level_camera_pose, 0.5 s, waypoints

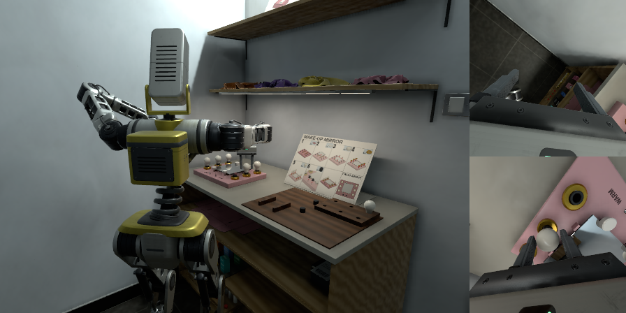R 63 409 1509, 0 100 0, -100 0 0, 48. L -467 325 1377, -30 94 16, 48 0 88, 110. Base. Camera 493, 0 22 97, 100 1 0
R516602627500600500400500500048 L383581594470594516548500588110 B500500500

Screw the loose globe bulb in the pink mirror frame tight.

R516602627500600500400500493037
